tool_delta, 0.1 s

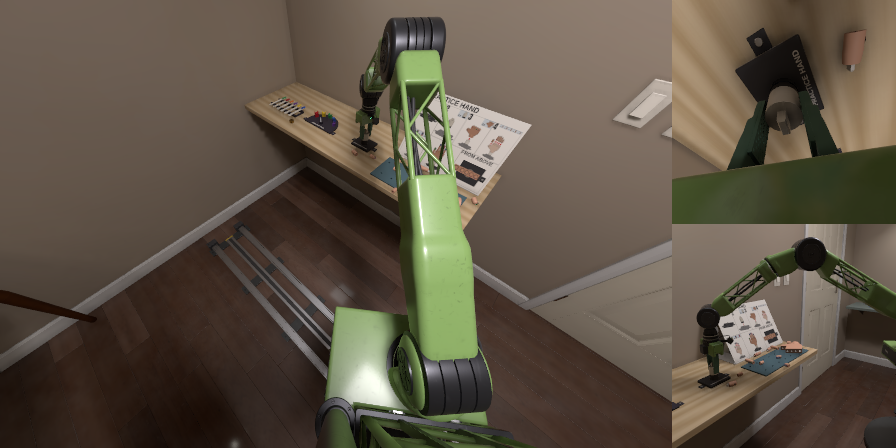R 149 679 1023, 0 100 0, -81 0 -59, 37. Base. Camera 725, 0 82 58, 100 0 0

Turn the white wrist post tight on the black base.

R500500500500500535510 B500500500
